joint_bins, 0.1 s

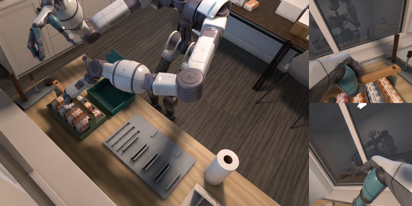R joints 81 18 -13 99 56 -82 55, 819 -56 589, 9 82 -56, 99 -2 13, 119, tips 21 -14 152, 30 130 154, 6 130 155. L joints 107 24 -101 97 43 -57 98, 784 -121 184, 6 -32 -95, -100 -1 -5, 21, tips 21 -38 153, 33 -79 154, 9 -79 154. Torso joints 490. Camera 1156 614 1230, -51 -31 -81, -64 76 11

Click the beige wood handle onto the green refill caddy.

128 128 128 128 128 128 128 255 128 128 128 128 128 128 128 128 128 127 128 128 128 127 128 128 14 128 128 128 128 128 128 128 128 128 128
